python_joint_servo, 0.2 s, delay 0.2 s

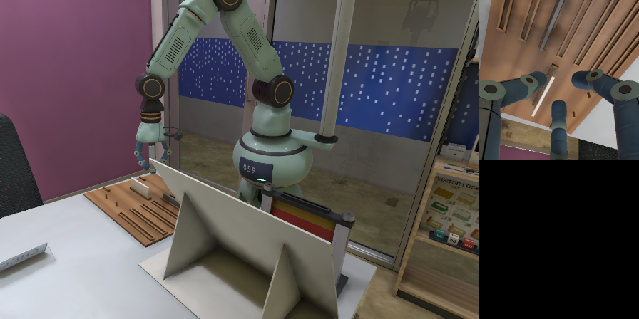R joints 25 29 112 6 33 -16, 395 -195 136, -1 1 -100, 97 -25 -1, 32, tips 0 -24 147, 21 12 147, -21 12 146. Torso joints 282. Base. Camera 994 461 491, -82 -47 -34, -52 85 7
arm.servo_j([0.442, 0.502, 1.960, 0.107, 0.574, -0.281])
arm.gripper.move(0.032)
arm.move_thumb(0.000, -0.024, 0.147)
arm.move_index(0.021, 0.012, 0.147)
arm.move_middle(-0.021, 0.012, 0.146)
torso.move(0.282)
base.move(0.000, 0.000, 0.000)

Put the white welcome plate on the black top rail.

arm.servo_j([0.573, 0.637, 1.836, 0.128, 0.570, -0.496])
arm.move_middle(-0.021, 0.012, 0.147)
